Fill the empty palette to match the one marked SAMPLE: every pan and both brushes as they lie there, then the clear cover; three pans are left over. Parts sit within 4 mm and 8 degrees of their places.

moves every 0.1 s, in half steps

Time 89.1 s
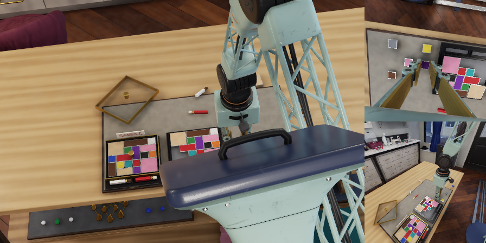C553 R514863492500600500400500491025e529670450

R438460482
R413466473
R401478471
R405494472
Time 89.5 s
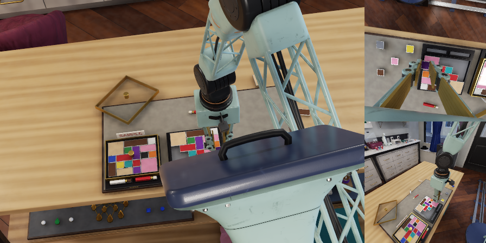C553 R501857488501600500400501491025e519665441

R419508474
R448518483
R473520491
R492514497
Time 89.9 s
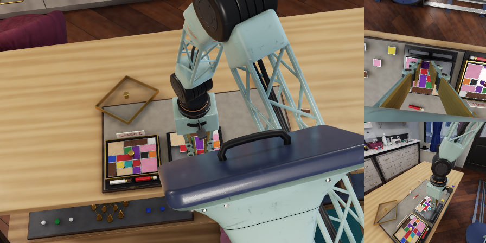C553 R486858483502600500400502491025e511668439

R498506500
hold
hold
R500506500
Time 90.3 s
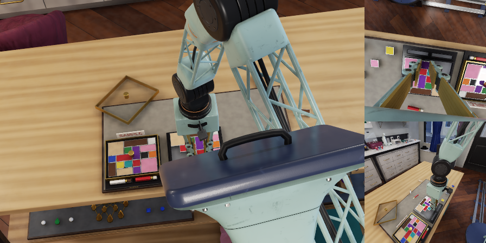C553 R486860483500600500400500491025e511668440

R498512502
R498514502
R500512500
R504506501
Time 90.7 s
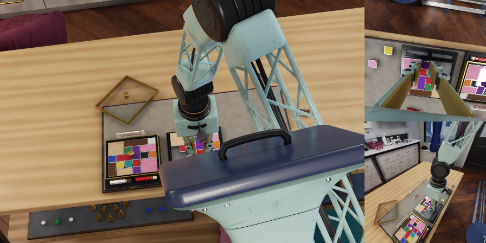C553 R485862483500600499400500491025e510670441

R508504501
hold
R504502501500500500514
R502500500500500498506
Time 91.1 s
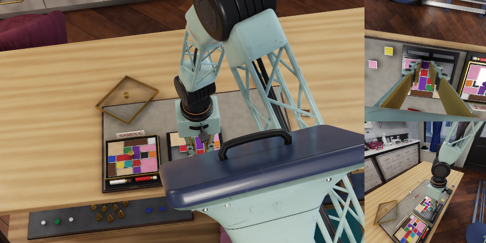C553 R486863483500600500400500491025e511670442

hold
hold
R500502502500500500500
hold
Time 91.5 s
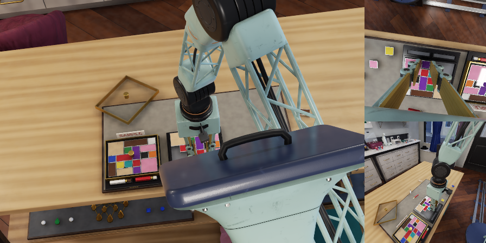C553 R487863484500600500400500491031e510670442

hold
hold
R508492499
R522484500500500500505
R551480498
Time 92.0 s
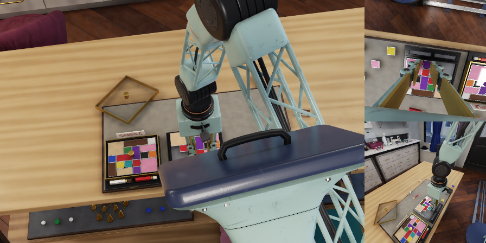C553 R488861483500600500400500491031e512669441

R577486499500502500500
R600492497500504500500
R610492498500506500500
R614494499500506498500
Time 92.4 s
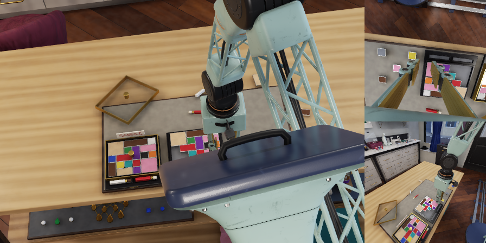C553 R507859483499600501400499493036e525664443

R616496497498506498500
R614500497498508498500
R616500497498508498500
R614502497499506496500
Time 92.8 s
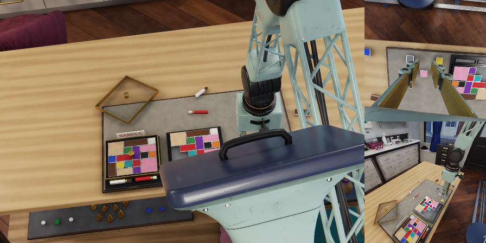C553 R531858483498600500400498498036e542662446

R616504499499506496500
R616506497499506496500
R616508497501506496500
R614510499501506496500
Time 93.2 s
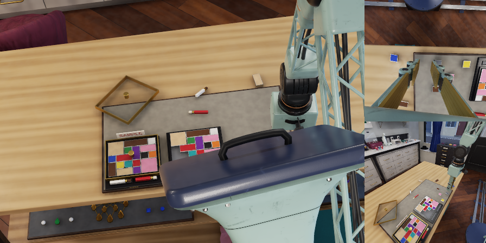C553 R552859482498600500400498502036e559662448

R612512498499506496500
R602518497499506496500
R584520498
R555522499501504496500
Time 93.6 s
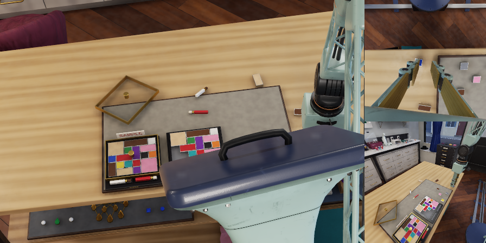C553 R575863482498600500400498506036e575664451

R531518499
R512512498
hold
hold
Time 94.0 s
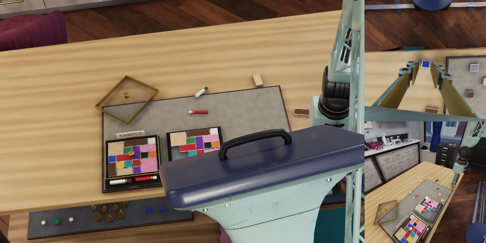C553 R579865482499600500400499507036e578666453

hold
R498508502
R496516501
R498520502
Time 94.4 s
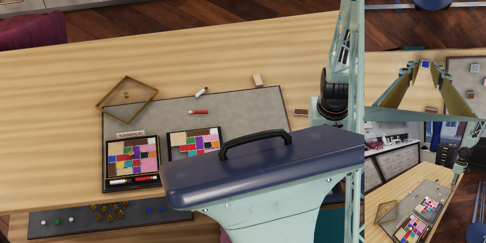C553 R579867482500600500400500507036e577667454

R500516500
hold
R500504500
hold
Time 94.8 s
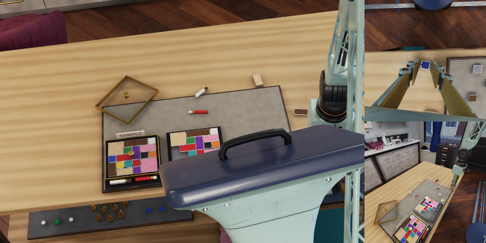C553 R579869482500600500400500507036e577669456

R500500500500500500486
hold
hold
hold
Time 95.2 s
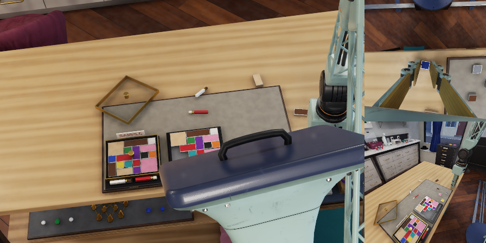C553 R579869482500600500400500507025e577669456

hold
hold
R500500500500500500496
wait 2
R494488499
R486476502
R459468503
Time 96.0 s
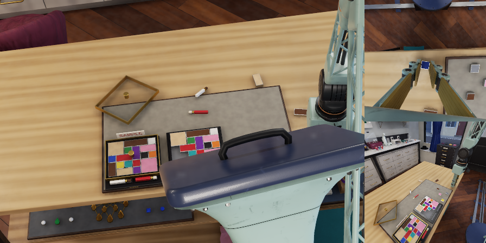C553 R577866482500600500400500507025e576667454

R432468509498498500500
R407472511498496500500
R395474511500494500500
R389482512
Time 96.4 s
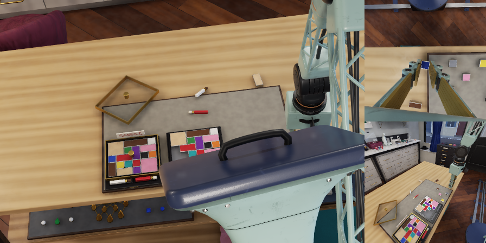C553 R563861484501600500400501506025e562663450

R386484513500496502500
R386488513499494504500
R384490513499494504500
R385492511
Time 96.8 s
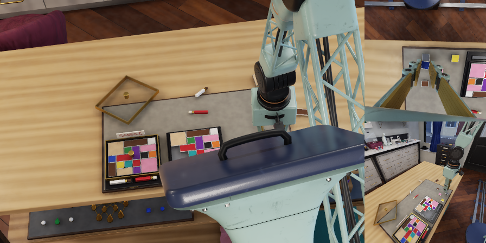C553 R540858486502600500400502502025e545662447

R384494513499496504500
R386494513499494506500
R386494513501494506500
R387498511501494504500
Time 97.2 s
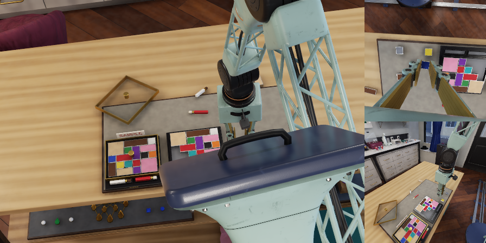C553 R514856489502600500400502498025e530664444

R387500511499494504500
R384502513
R386502513499496504500
R384504513501494504500
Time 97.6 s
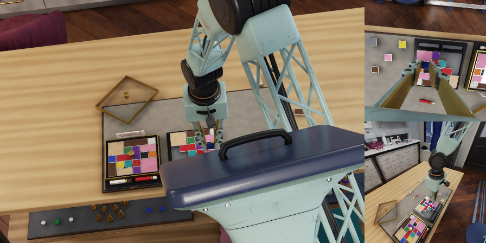C553 R491856491502600499400502495025e515668442

R388506514501494504500
R399510511501496504500
R415512510501496504500
R442516507
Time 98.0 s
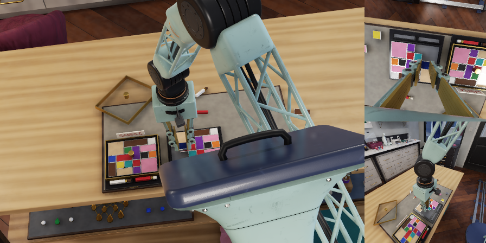C553 R470858494502600499400502492025e503674441

R467516505
R488510502
R496504501
hold
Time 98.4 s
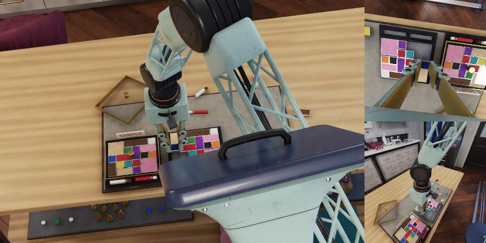C553 R466860494501600500400501491025e501676441

R500500500500500502500
hold
hold
R500506500
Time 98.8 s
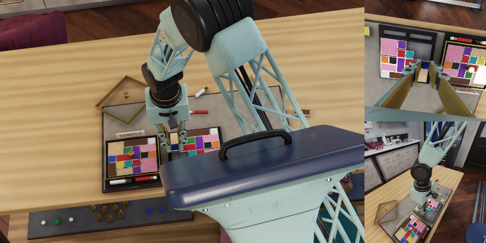C553 R466860494500600500400500491025e501675441

R500512500
R500514500
R500512500
R500508502
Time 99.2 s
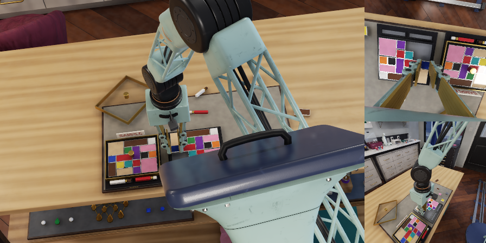C553 R466862494500600500400500491025e500677442

R499504506
R501502506
R501500504500500500515
R500500502500500500506
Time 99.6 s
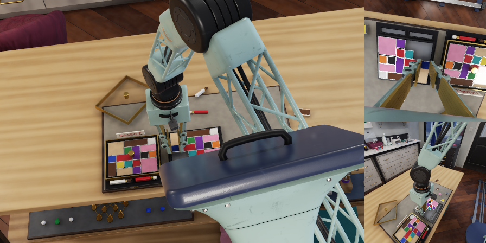C553 R466863495500600500400500491025e500678443

hold
hold
hold
hold
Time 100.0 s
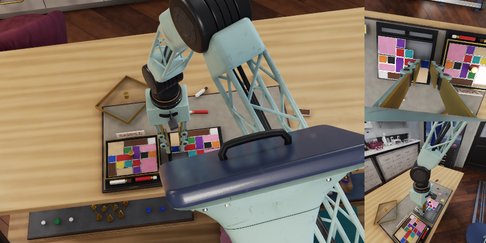C553 R466863495500600500400500491031e500678443

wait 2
R506490499
R515478494500500500505
R541470487
R566472481
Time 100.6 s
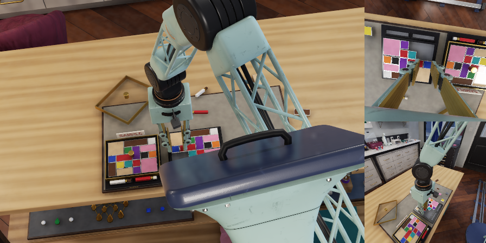C553 R469859494500600500400500491036e503674441

R589480474
R598486470
R605494467
R607498467
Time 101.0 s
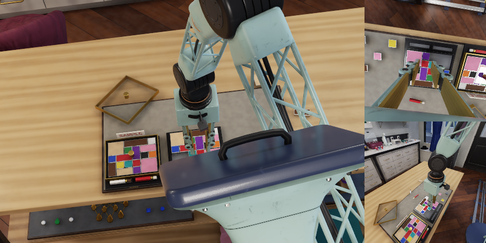C553 R489856488499600501400499491036e515666440

R605506467
R603512469
R590520472
R575522478
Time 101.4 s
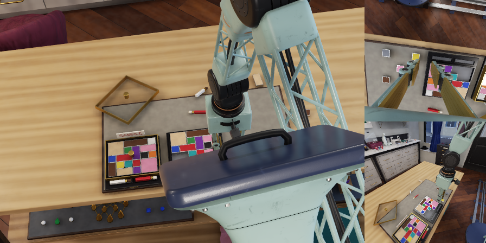C553 R509858482498600500400498491036e527663442

R547524486
R526522492
R507514497
R502506498
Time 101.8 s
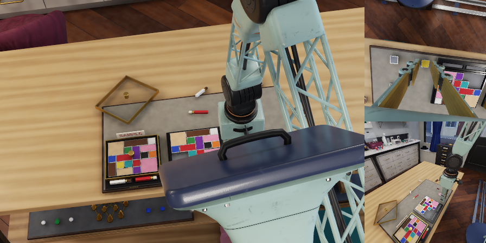C553 R516862480499600500400499491036e530665445

hold
hold
R498508500
R498516500
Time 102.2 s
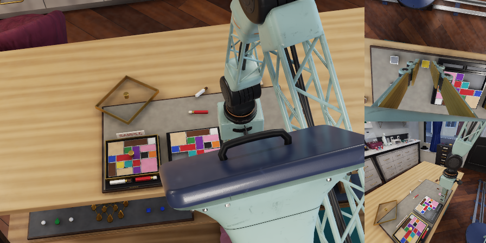C553 R516863479500600500400500491036e529666446

R498520500
R500514500
R500508500
hold
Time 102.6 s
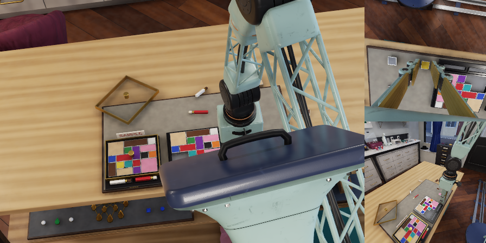C553 R516866480500600500400500491036e528668448

hold
R500500500502500500486
hold
hold
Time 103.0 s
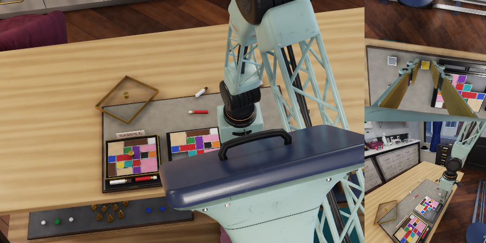C553 R516866480500600500400500491036e528668448

hold
hold
hold
R500500500498500500496
hold
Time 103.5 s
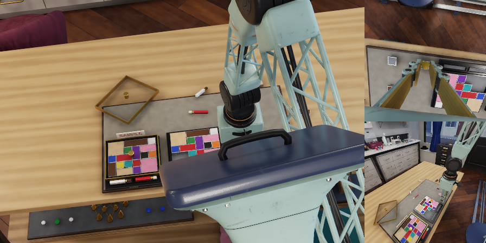C553 R516866480500600500400500491025e528668448

hold
R498490500
R492478501
R473466506
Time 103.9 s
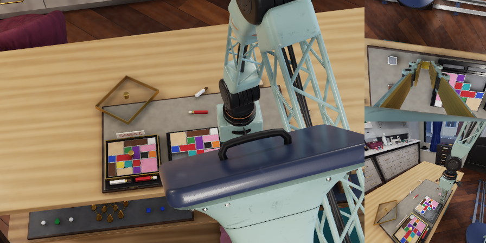C553 R515864480500600500400500491025e528667446

R450462510
R427466514
R414474518
R408486519
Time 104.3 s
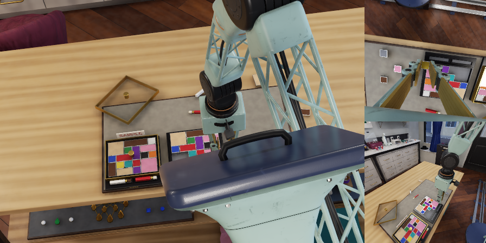C553 R504857482501600500400501491025e521664440

R406492519
R404498518
R408502517
R416508514
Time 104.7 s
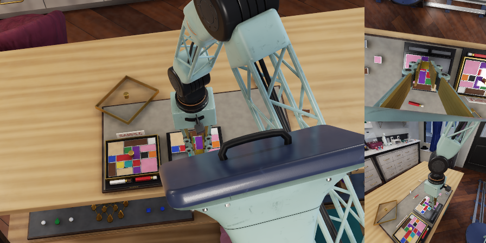C553 R483856486502600499400502491025e510667438

R431516513
R456520509
R477518504
R494510501
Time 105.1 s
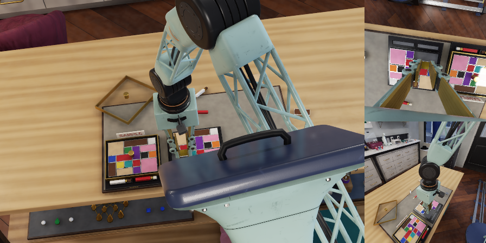C553 R472859488501600499400501491025e503672439

hold
R502500500
hold
R500502500
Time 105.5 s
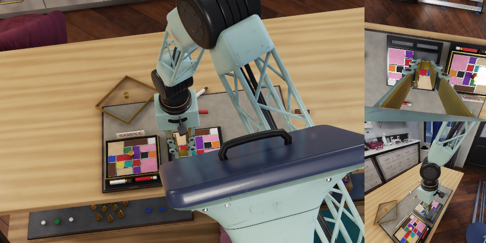C553 R472860488500600500400500491025e504672440

R500506500
R498512502
R498514502
R500512500
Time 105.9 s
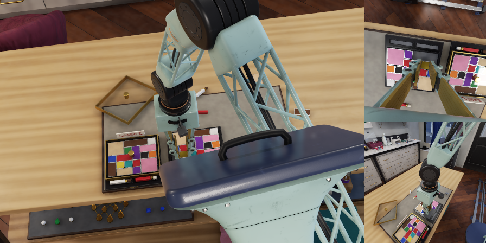C553 R472862488500600499400500491025e503674441

R505506505502500500500
R509504508
R507502507
R503500505500500500515
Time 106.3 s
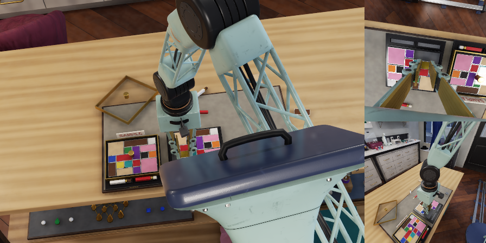C553 R473863489500600500400500491025e504674442

R502500502500500500506
hold
hold
hold
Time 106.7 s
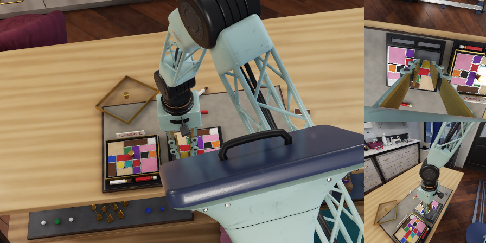C553 R473863489500600500400500491031e504674442

hold
R505492505
R512486514500500500505
R530482538
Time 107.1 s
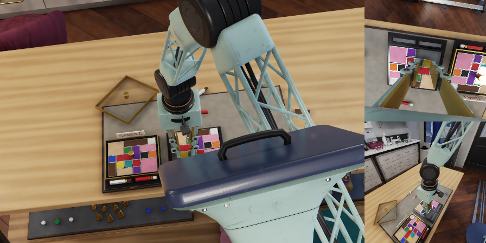C553 R475861491500600500400500491033e505673442

R545486558500498500500
R560490577
R567492582500496500500
R571494587
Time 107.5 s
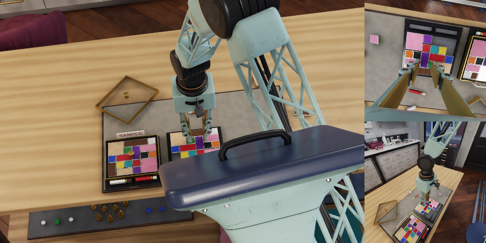C553 R486859505499600500401499490036e514675448

R571498585500496498500
R571500585
R571502587502498498500
R571500587504498499500
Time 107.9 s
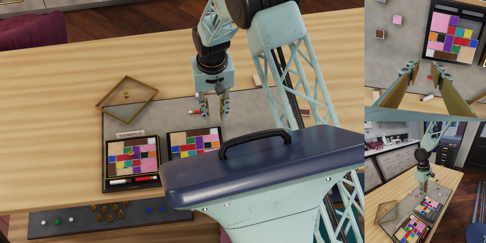C553 R500858522499600498401499487036e525679457

R569502587504496499500
R569504587
R571504585502496498500
R571508585
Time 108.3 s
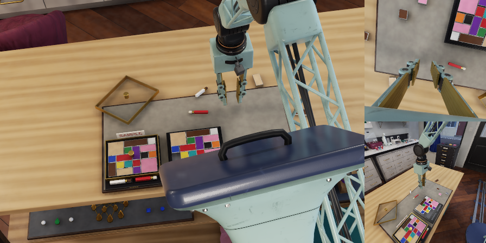C553 R514859540499600498401499485036e535686466

R571510587504496499500
R569512587
R569512585504498499500
R560518575504498499500
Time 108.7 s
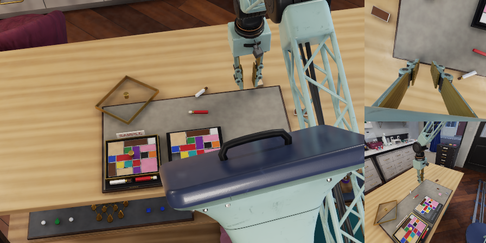C553 R529861557499600498401499483036e545695474

R550520563504496499500
R533520542
R518518523
R505512507
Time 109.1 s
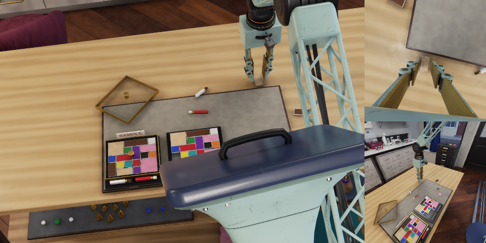C553 R536864567499600498402499481036e550703480

hold
hold
hold
hold
